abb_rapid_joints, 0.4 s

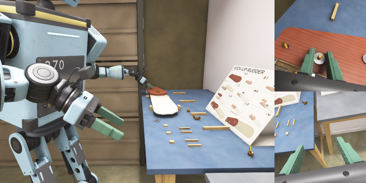R joints 71 70 -82 134 -158 46 62, 452 -219 165, 74 35 -57, 43 -90 1, 70. L joints -32 42 51 92 -119 39 -6, 256 762 64, 67 38 -64, 50 -87 0, 24. Torso joints 506. Base. Camera 641 -567 348, -35 91 -23, 93 36 -2
T_ROB_R: MoveAbsJ [71.1,69.5,-82.1,133.6,-157.7,45.9,61.6], vmax, fine, tool0;
T_ROB_R: g_MoveTo 69.5;
T_ROB_L: MoveAbsJ [-31.6,42.3,51.1,92.1,-119.0,39.2,-5.5], vmax, fine, tool0;
T_ROB_L: g_MoveTo 23.8;
Set_torso [506.3];
Set_base [0.0,0.0,0.0];

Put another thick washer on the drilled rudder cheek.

T_ROB_R: MoveAbsJ [71.2,69.5,-82.1,133.7,-157.7,46.0,61.6], vmax, fine, tool0;
T_ROB_L: MoveAbsJ [-31.4,42.3,50.8,91.7,-118.6,38.8,-5.9], vmax, fine, tool0;
T_ROB_L: g_MoveTo 34.8;
Set_base [0.1,0.1,0.0];
